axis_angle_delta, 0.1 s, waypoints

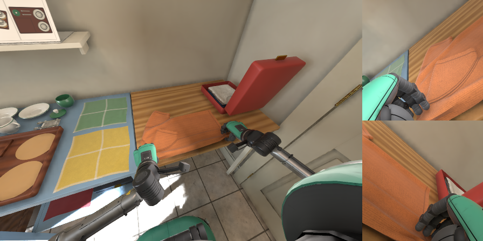R 427 -364 806, 30 -6 -95, 95 -1 31, 19, tips 15 29 125, 21 63 125, 4 64 125, -12 64 122, -28 65 110. L 406 -1 807, 31 0 -95, -95 -4 -31, 22, tips 15 -28 124, 21 -65 125, 4 -65 125, -13 -65 122, -28 -67 109. Base. Head -17 38. Camera 144 -26 1281, 66 -23 -71, -29 -96 4

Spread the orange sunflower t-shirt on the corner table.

right position: 0.0 0.0 0.1; rotation: -0.78 0.58 0.23 0.7; gripper: 2.7; thumb: 0.0 -0.3 0.0; index: 0.0 0.4 0.0; middle: 0.0 0.4 0.0; ring: 0.0 0.4 0.0; little: 0.0 0.5 0.0
left position: 0.0 0.0 0.2; rotation: -0.14 0.92 -0.36 0.1; gripper: 3.0; thumb: 0.0 0.3 0.0; index: 0.0 -0.4 0.0; middle: 0.0 -0.4 0.0; ring: 0.0 -0.4 0.0; little: 0.0 -0.4 0.0
base: 0.0 0.0 0.0
head: 0.1 0.1
